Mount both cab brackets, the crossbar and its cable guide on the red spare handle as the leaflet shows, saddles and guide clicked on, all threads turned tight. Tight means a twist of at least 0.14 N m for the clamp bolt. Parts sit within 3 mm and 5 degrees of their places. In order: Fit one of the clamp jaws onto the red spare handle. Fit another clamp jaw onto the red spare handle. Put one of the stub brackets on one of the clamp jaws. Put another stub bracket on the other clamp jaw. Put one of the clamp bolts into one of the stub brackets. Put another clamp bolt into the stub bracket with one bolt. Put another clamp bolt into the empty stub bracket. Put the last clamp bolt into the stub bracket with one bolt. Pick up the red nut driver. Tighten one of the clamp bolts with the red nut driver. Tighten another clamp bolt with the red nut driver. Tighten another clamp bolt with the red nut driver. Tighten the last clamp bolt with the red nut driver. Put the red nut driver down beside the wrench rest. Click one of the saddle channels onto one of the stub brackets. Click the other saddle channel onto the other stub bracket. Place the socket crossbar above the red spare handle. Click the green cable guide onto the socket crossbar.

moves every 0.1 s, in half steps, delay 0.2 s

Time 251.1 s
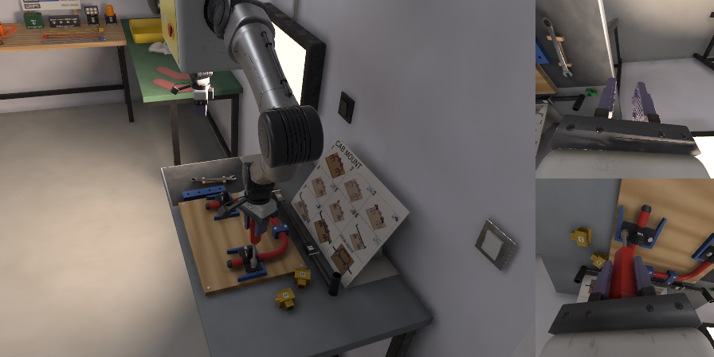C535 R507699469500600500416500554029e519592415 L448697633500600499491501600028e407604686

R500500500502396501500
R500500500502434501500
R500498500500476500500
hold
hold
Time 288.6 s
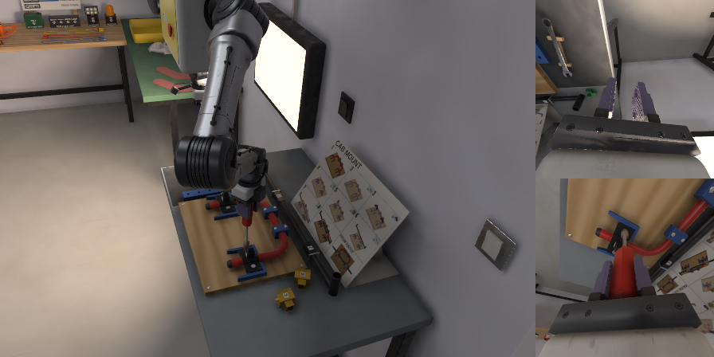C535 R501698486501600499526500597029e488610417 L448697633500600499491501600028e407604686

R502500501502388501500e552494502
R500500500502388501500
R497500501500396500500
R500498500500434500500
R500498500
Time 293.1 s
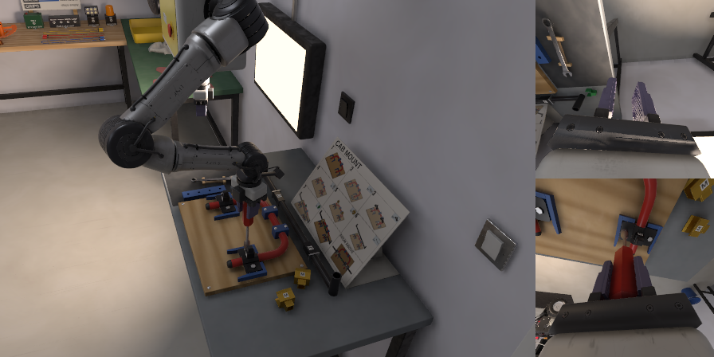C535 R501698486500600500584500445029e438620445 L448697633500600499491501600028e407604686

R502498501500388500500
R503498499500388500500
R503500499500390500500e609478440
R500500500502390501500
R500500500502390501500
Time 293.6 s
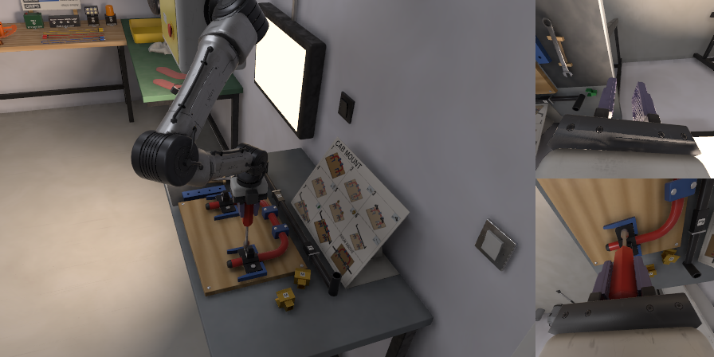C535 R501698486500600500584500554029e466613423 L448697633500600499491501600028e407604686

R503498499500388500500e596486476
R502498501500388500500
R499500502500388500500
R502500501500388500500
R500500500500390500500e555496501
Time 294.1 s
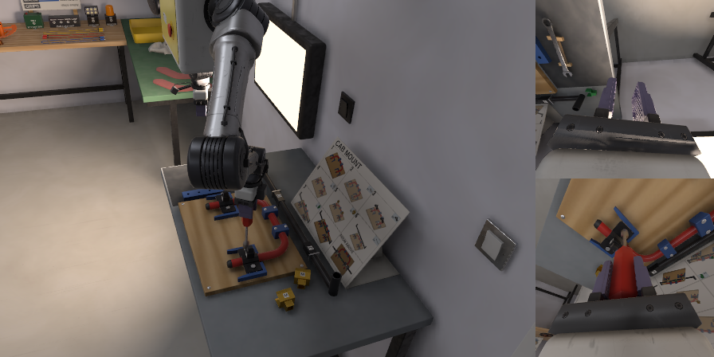C535 R501698486500600500505500600029e492610417 L448697633500600499491501600028e407604686

R499498502500388500500
R499498502500394500500
R502498501500434500500
hold
R498500499
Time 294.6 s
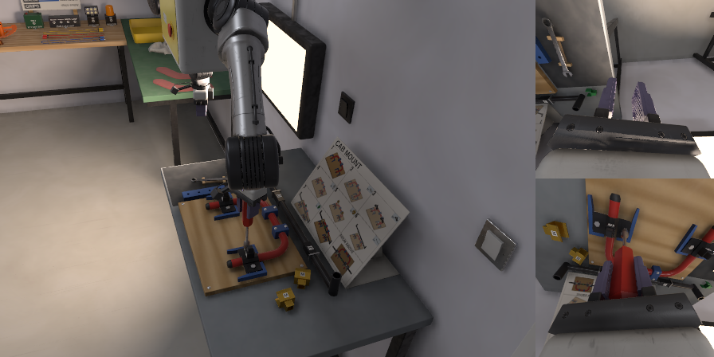C535 R501698487501600500424501565029e504608418 L448697633500600499491501600028e407604686

hold
R500502500
R500512500
R500522500
R498516499
R500506500
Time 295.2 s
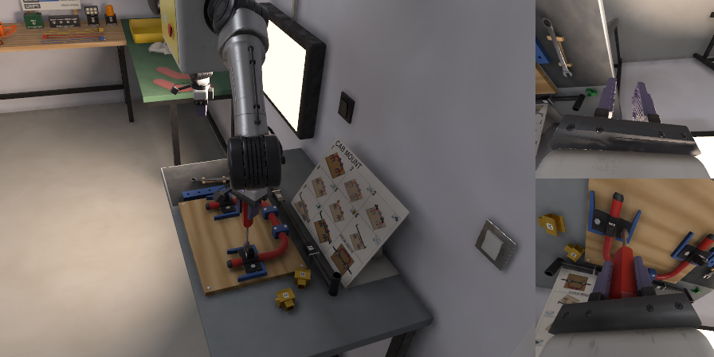C535 R501701486500600500424500565029e503610418 L448697633500600499491501600028e407604686

hold
hold
R500498500500546500500
R500498500500594500500e456504499
R498500499500614500500
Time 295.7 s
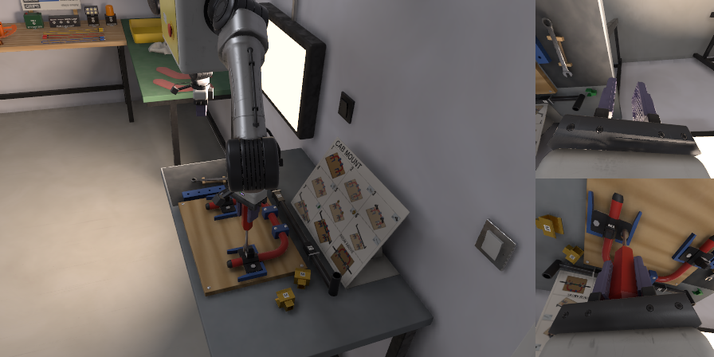C535 R501702486500600500441501581029e502610418 L448697633500600499491501600028e407604686

R498500499500614500500
R498500499502616501500e432506505
R498500499502616501500
R497500501502614501500e411510516
R499500502501614503500
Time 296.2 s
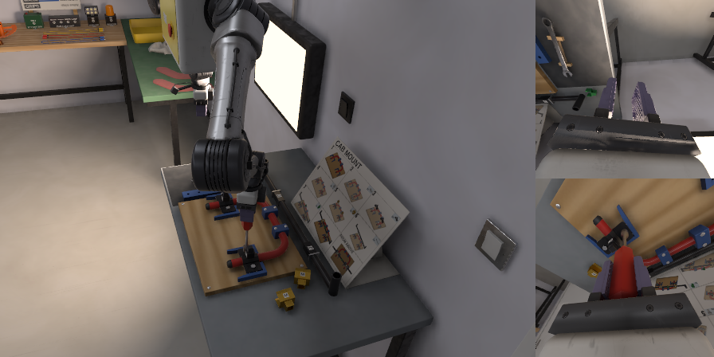C535 R501702486501600500533500594029e484612419 L448697633500600499491501600028e407604686

R497500501501614503500e395516536
R497500501502616501500
R497500503502614501500
R499500504502614501500e391524577
R499500504502616501500
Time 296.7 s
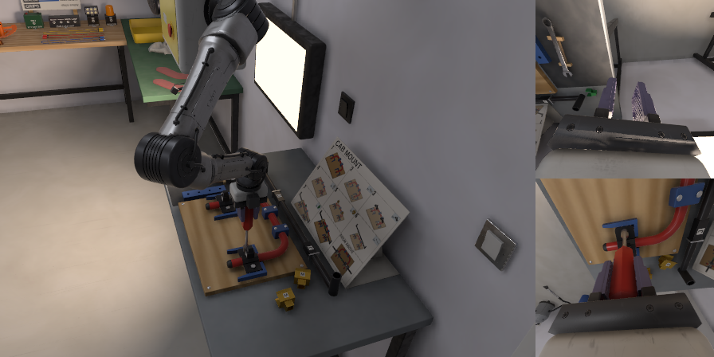C535 R501702486500600499600500506029e456617430 L448697633500600499491501600028e407604686

R499500504502616501500
R501500504503614499500
R501500504503614499500e424530626
R502500505503614499500
R504500506503614499500
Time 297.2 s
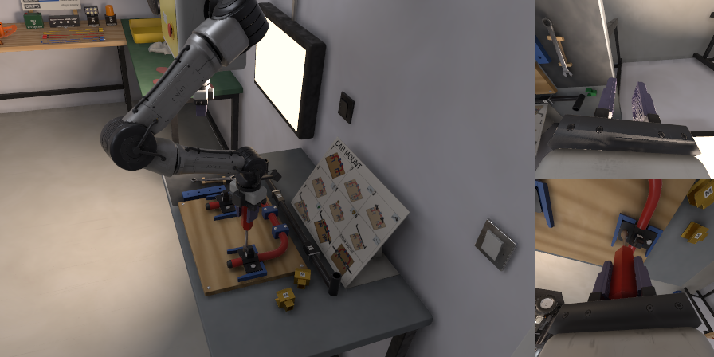C535 R500702486500600500553500415029e431624457 L448697633500600499491501600028e407604686

R505500504503614499500
R505498504501608498500
R504488506501568498500
R503478503
R504482501503492499500
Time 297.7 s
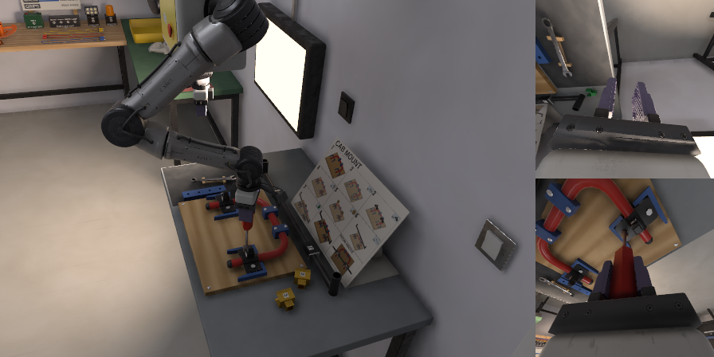C535 R500701486500600499473499404029e423630490 L448697633500600500491500600028e407604686

R502492501502472501500
R502498501500438500500
R501500498501406498500e515478390
R499500497500390500500
R500498500500388500500
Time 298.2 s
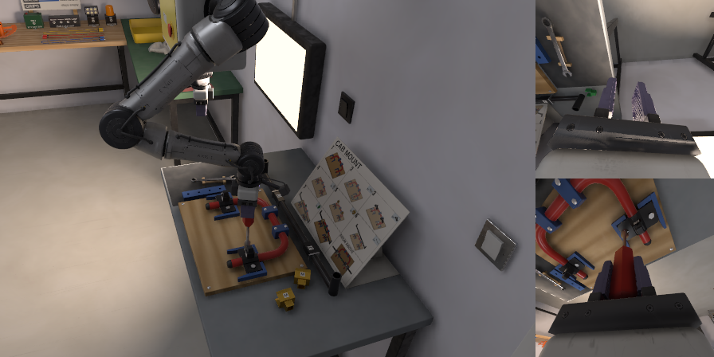C535 R501699486500600500515500401029e424627475 L448697633500600499491501600028e407604686

R500498500500388500500
R498500499502388501500
R500500500502388501500
R503498499500388500500e594472400
R503498499500388500500
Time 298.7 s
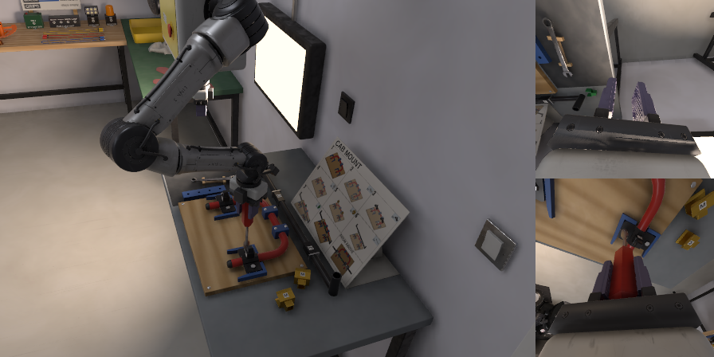C535 R500699486500600500593500464029e442619441 L448697633500600499491501600028e407604686

R500500500500390500500
R501500498500388500500
R502498501502388501500e610480449
R502498501500388500500
R500500500500390500500
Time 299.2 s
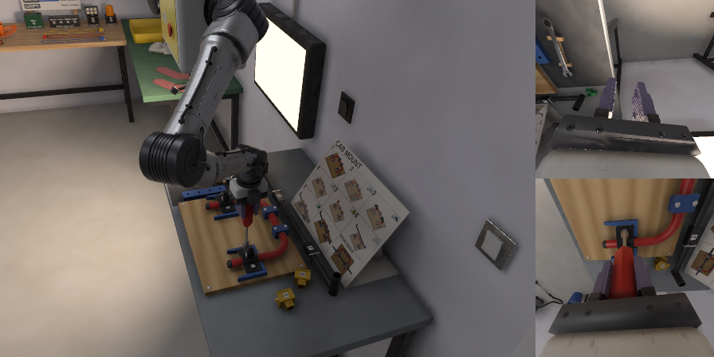C535 R501699486500600500578500563029e471612422 L448697633500600499491501600028e407604686

R500500500500388500500
R502498501500388500500e578490490
R500498500500388500500
R499500502499388502500
R502500501500388500500
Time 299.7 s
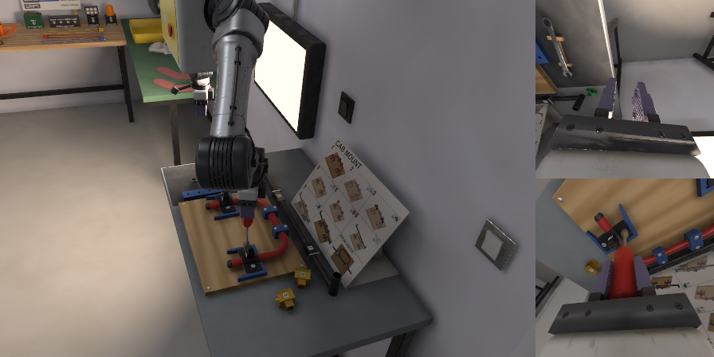C535 R501699486501600500484500599029e494609417 L448697633500600499491500600028e407604686

R500500500500396500500e540496500
R498498499500436500500
R499498502501478503500
hold
R500500500500500500500
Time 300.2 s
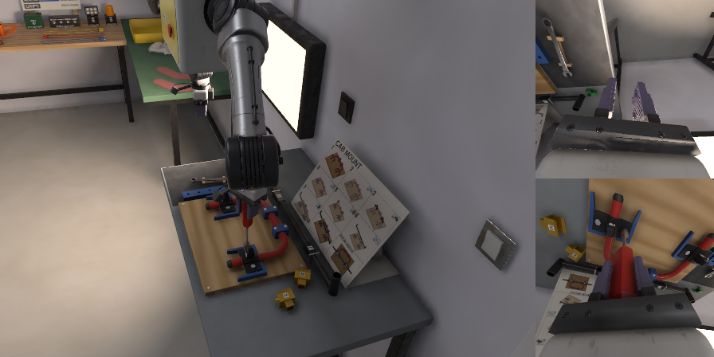C535 R501698486500600500424500565029e503609417 L448697633500600499491501600028e407604686

hold
R500500500
R500502500
R502512501
R503522499
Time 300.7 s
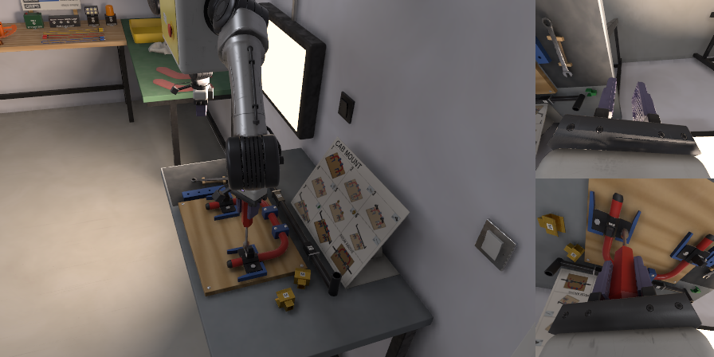C535 R501699486500600500424500565029e503609418 L448697633500600499491501600028e407604686

R501516498
hold
R500500500
hold
R500500500500508500500
R500498500500548500500
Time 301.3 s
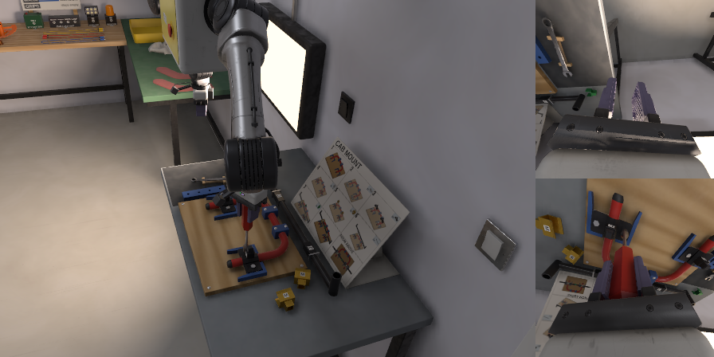C535 R501702486500600500424500565029e502610418 L448697633500600499491501600028e407604686

R500498500500594500500
R498498499500616500500e440506501
R498500499500620500500
R498500499500618500500
R497500501499620502500e417510512
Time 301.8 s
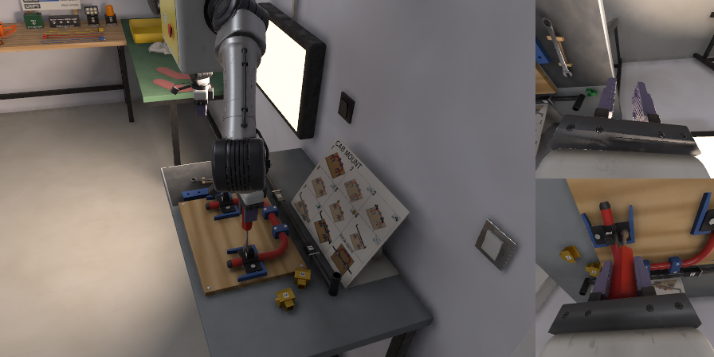C535 R501702486500600500493500600029e491611418 L448697633500600499491501600028e407604686

R497500501502620501500
R496500501502618501500e393514531
R497500501502618501500
R499500502502620501500
R501500503502620501500e385524575
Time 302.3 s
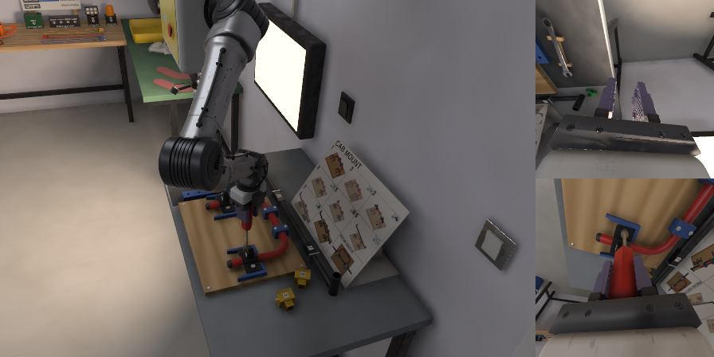C535 R501702486500600499587500550029e465615425 L448697633500600499491501600028e407604686

R501500504502618501500
R501500504503618499500
R501500504503612499500e410528607
R501500504503574499500
hold
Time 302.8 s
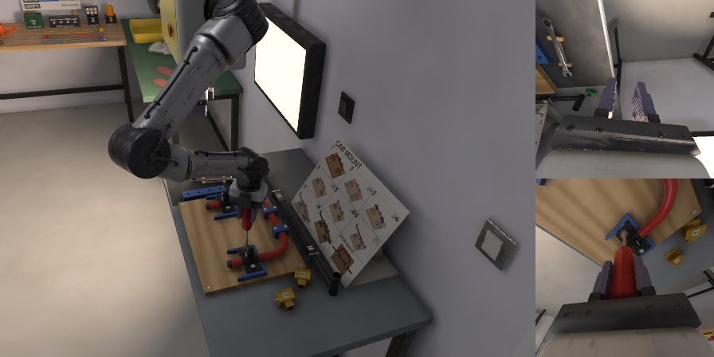C535 R500702486500600499585500447029e437622448 L448697633500600499491501600028e407604686

hold
hold
R503500503502496501500
R503498503502486501500
R501488503503488499500
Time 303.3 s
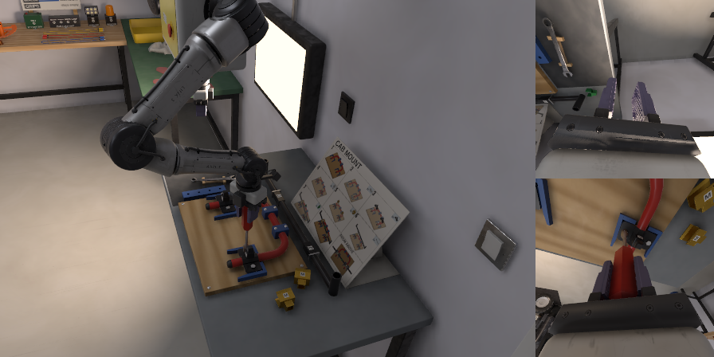C535 R500702486500600499579500439029e435623451 L448697633500600499491501600028e407604686

R501478504503494499500
R501478504503494499500
R500482506500490500500
R495482515500474500500
R490480528500452500500
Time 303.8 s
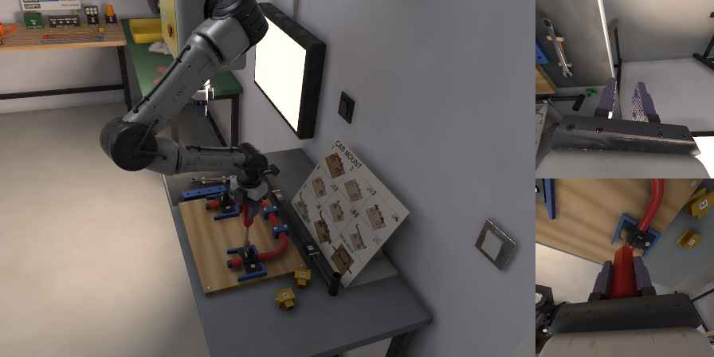C535 R501698487500600500584500446029e436621448 L448697633500600499491501600028e407604686

R485480541500430500500
R481484551500414500500e556504459
R479486556500404500500e565514462
R479488556500404500500e573522469
R481488557502404501500e576530479
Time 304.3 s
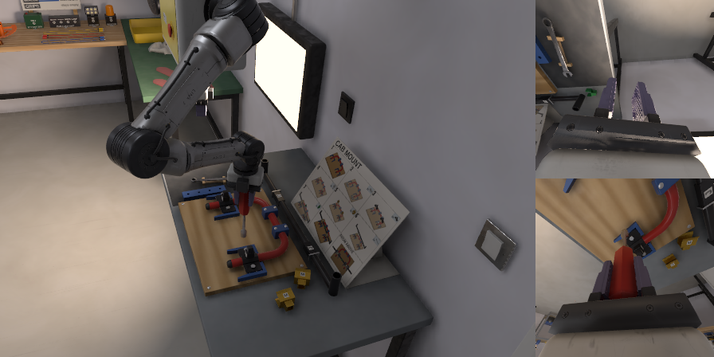C535 R496693498500600500599500511029e448621438 L448697633500600499491501600028e407604686

R479488556501402503500e573536493
R479488556499402502500e569542504
R479488558500402500500e565544513
R481488559502402501500e562546523
R481488559502402501500e559548530
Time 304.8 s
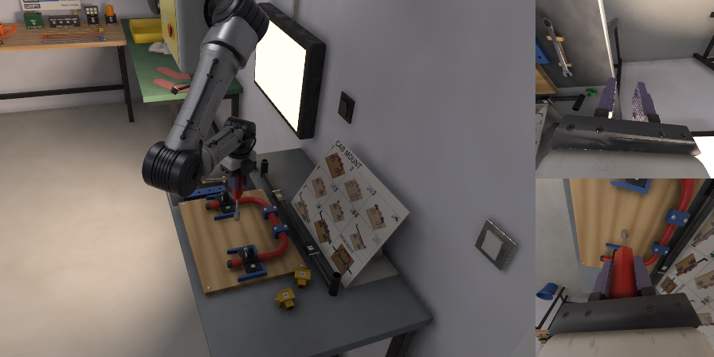C535 R491690512500600499560501580029e467631437 L448697633500600500491500600028e407604686

R481488557500404500500e556550538
R479488558500402500500e556550546
R479486558499402502500e555548552
R479488558499402502500e556546557
R481490557501404503500e556544563
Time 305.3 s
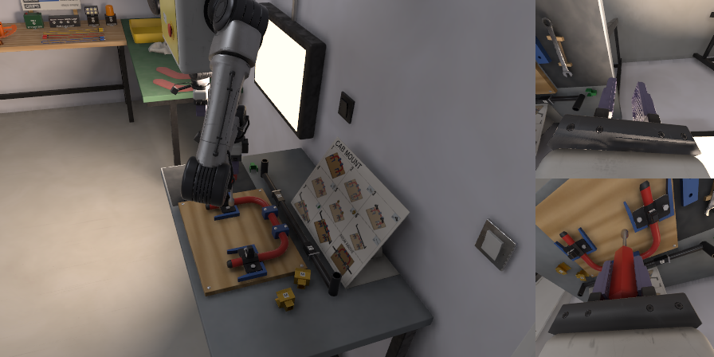C535 R485687529501600499463501593029e482644448 L448697633500600500491500600028e407604686

R481492557502402501500e556542567
R479494558500402500500
R479500558500404500500
R482510555501412503500e594524586
R485520548499422502500e620512591
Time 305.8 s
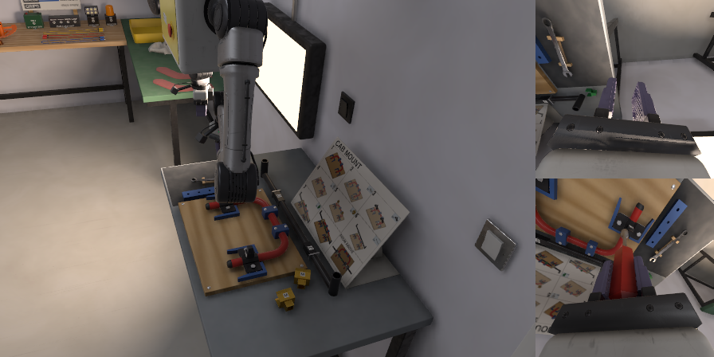C535 R479685543501600500407501536029e498655467 L448697633500600500491500600028e407604686

R490526533500442500500e603500578
R492524521499464502500e568496553
R495514509499484502500e533498527
hold
hold
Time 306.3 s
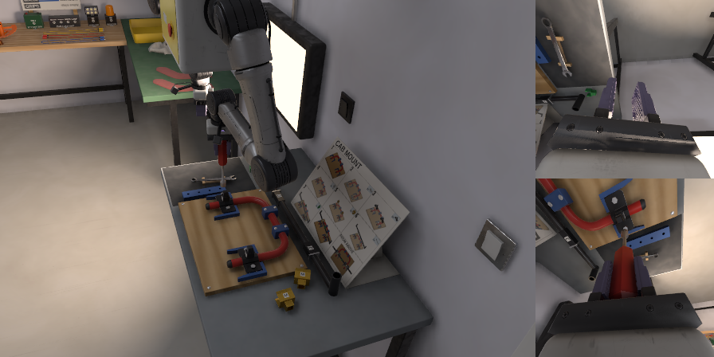C535 R476691552501600500402501481029e519656484 L448697633500600499491501600028e407604686

hold
hold
R499498502500460500500e563484542
R497498501502422501500e622462591
R505500504500408500500e637444625
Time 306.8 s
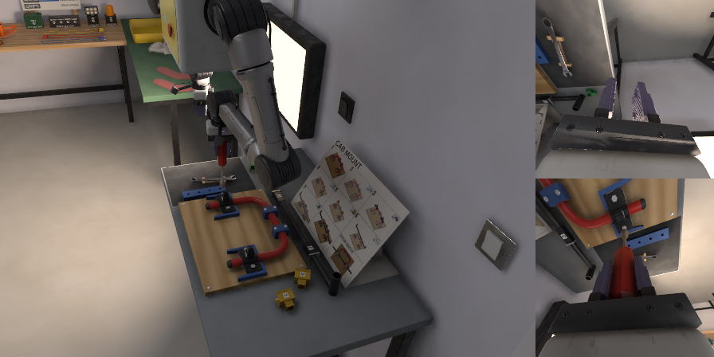C535 R475691552501600500405500470029e524655488 L448697633500600499491501600028e407604686

R500500500497406501500e621428642
R499500497497404501500e599414655
R501498498499412502500e575402668
R501500498497446501500e540428617
R503498499498480499500
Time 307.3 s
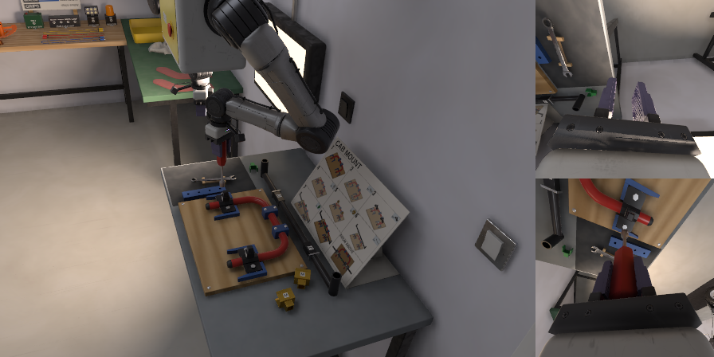C535 R476691552501600501453501412029e552635526 L448697633500600500491500600028e407604686

R499498497
hold
hold
hold
R500504500500516500500
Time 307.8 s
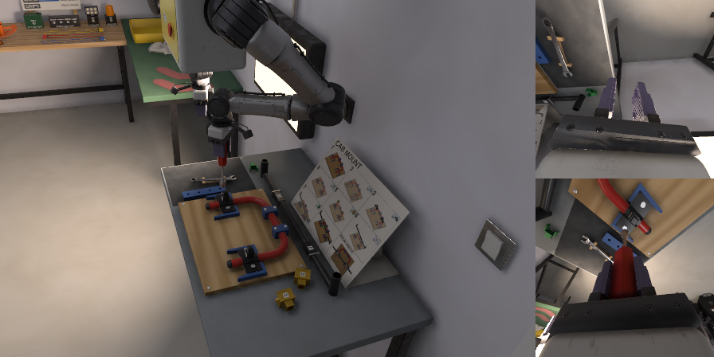C535 R476691552501600500468501405029e554631532 L448697633500600499491501600028e407604686

R502508501499536502500
R502512501499560502500
R502516501500576500500
R501518498500584500500e471546421
R503518499500586500500
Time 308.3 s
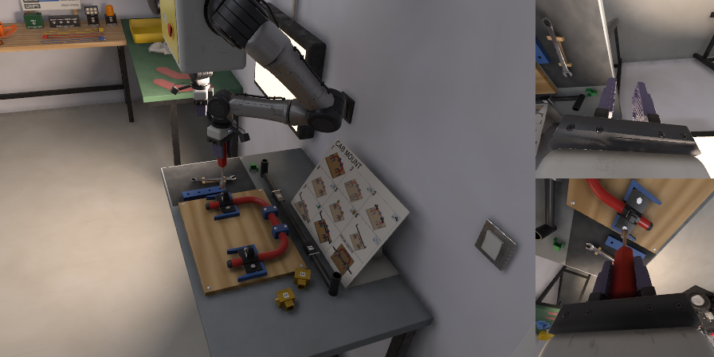C535 R476693553500600500432500426029e551637522 L448697633500600499491501600028e407604686

R503518499500576500500
R502520501501560498500
R502520501503534499500
R500518500502512501500
R502514501500502500500
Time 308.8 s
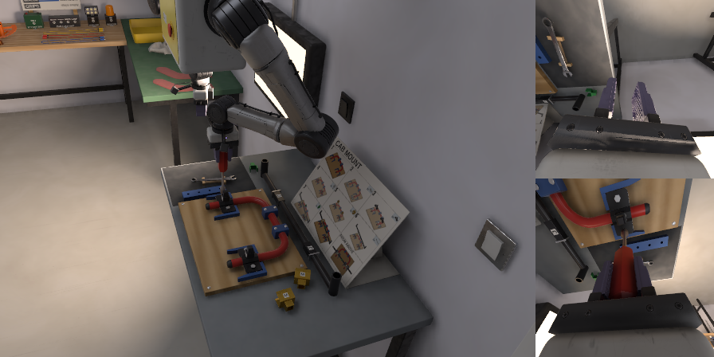C535 R477699552500600500402500478029e544646507 L448697633500600499491501600028e407604686

R499512502
R499514502
hold
hold
R500504500
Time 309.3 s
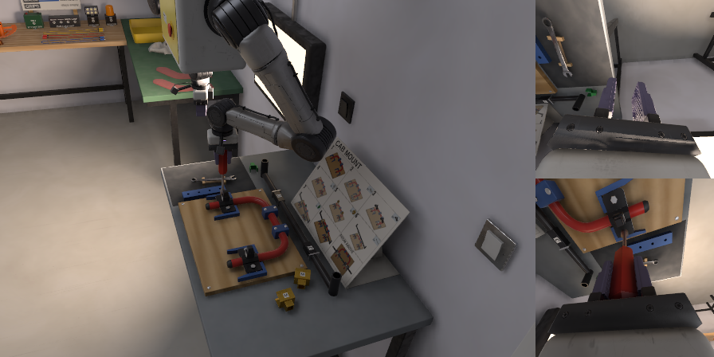C535 R477699553500600500402500479029e544646507 L448697633500600499491501600028e407604686

R502494501
hold
hold
R500508500
R500516500
R500516500
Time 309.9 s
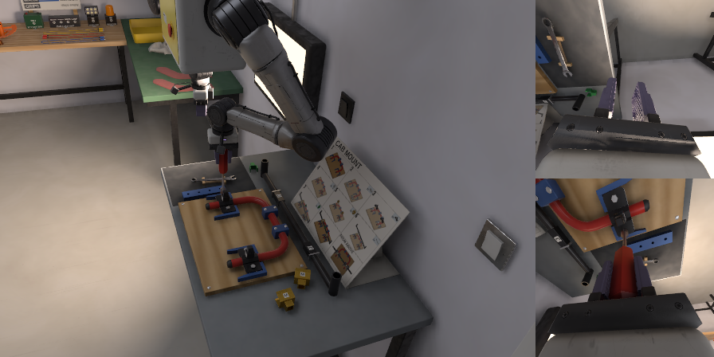C535 R477699553500600500402500479029e544646507 L448697633500600499491501600028e407604686

R501516498
hold
hold
R501504498
R501496498
R500494500
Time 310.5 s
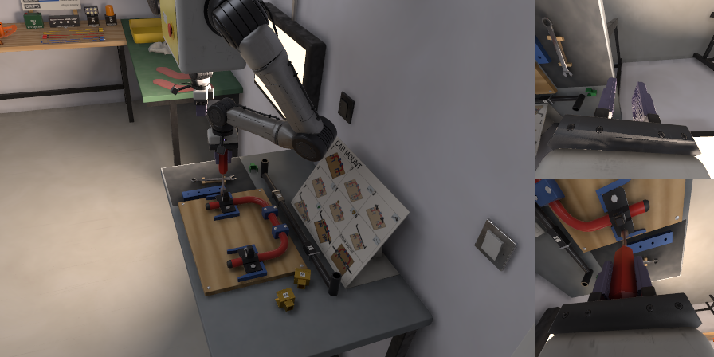C535 R477699553500600500402500479029e544645507 L448697633500600499491501600028e407604686

R499496502
R499508504
R500518500e493506491
R500516500e493504491
Re496502492
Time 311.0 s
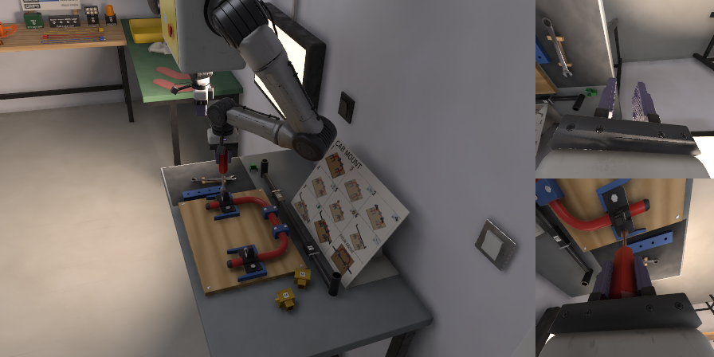C535 R477699553500600500402500479029e544646507 L448697633500600499491501600028e407604686

hold
hold
R499506497
R499496497
R500494494
R501496492
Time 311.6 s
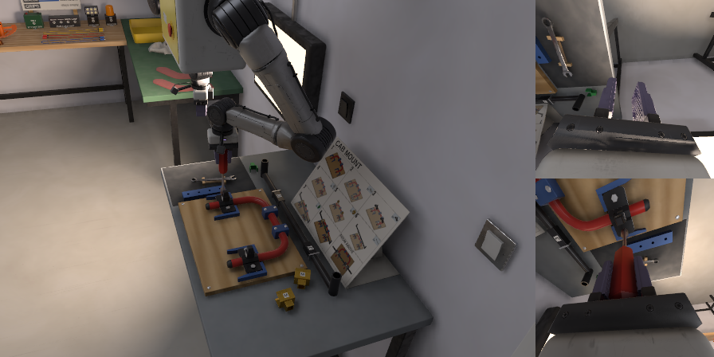C535 R477698553500600500402500479029e544646506 L448697633500600499491501600028e407604686

R502508494
R501518498
R500516500
hold
hold
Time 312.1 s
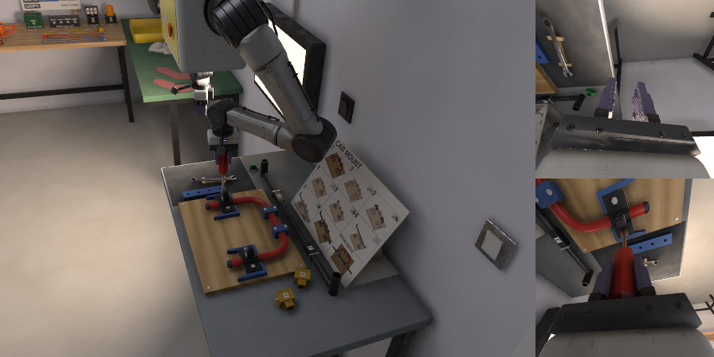C535 R477699552500600500402500479029e544646505 L448697633500600499491501600028e407604686

R500506500
R500496500500504500500
R499494502500524500500
R501494504500542500500
R499498502500532500500
R502502501
R502510501
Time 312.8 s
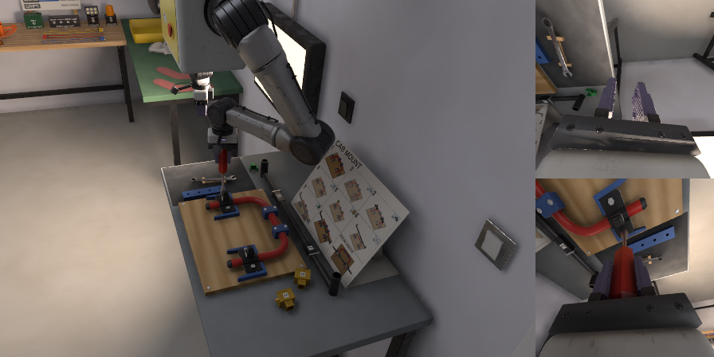C535 R477698552500600500400500499029e541648502 L448697633500600499491501600028e407604686

R500518500
R498516499
hold
hold
R498504499
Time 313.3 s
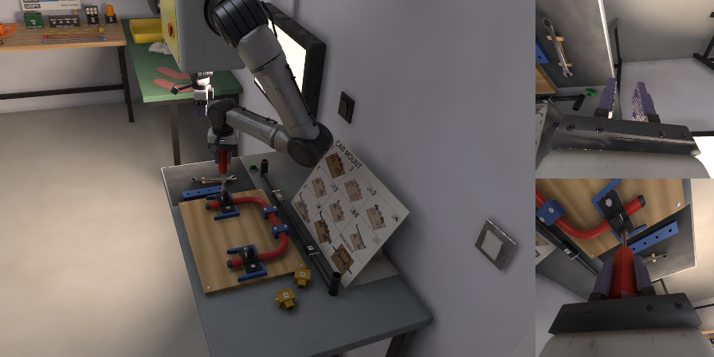C535 R477699552500600500400500500029e541648502 L448697633500600499491501600028e407604686

R498496499500496500500
R498494499499476502500
R498494499499456502500
R500498500500446500500
R498498499500448500500e521484535
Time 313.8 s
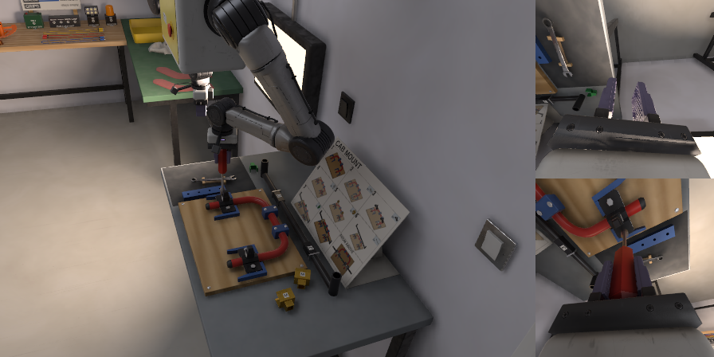C535 R477698552500600500401500483029e544646506 L448697633500600499491501600028e407604686

R500498500500468500500
R500500500
R500512500500498500500
R500520500
R500514500
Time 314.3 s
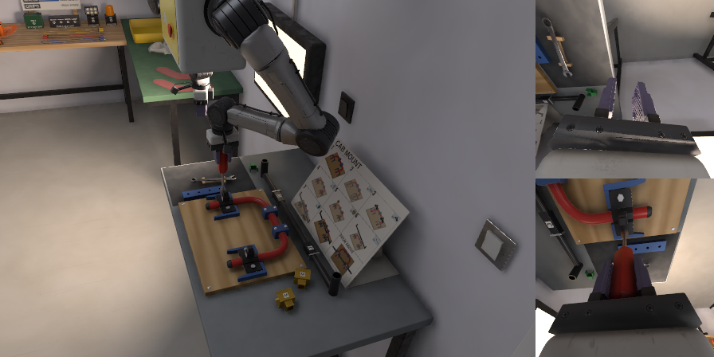C535 R476699552500600500409500459029e546644511 L448697633500600499491501600028e407604686

R501514498
hold
hold
R501514498500492500500
R500512500500484500500
R500504500500486500500
